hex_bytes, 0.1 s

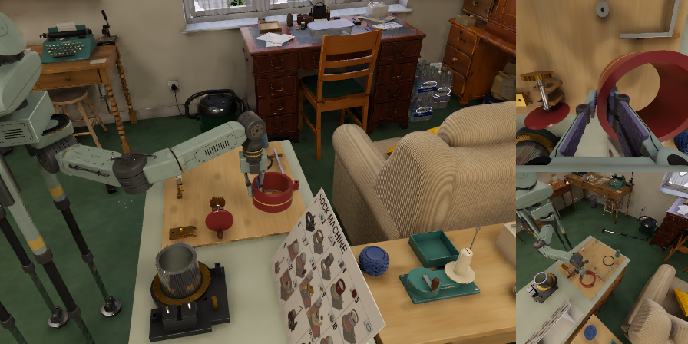R -54 826 1033, -2 100 -1, 99 2 13, 16. Base. Camera 942, -3 59 81, 100 5 0

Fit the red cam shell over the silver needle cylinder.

7F07B07948138158E8FEE800800800
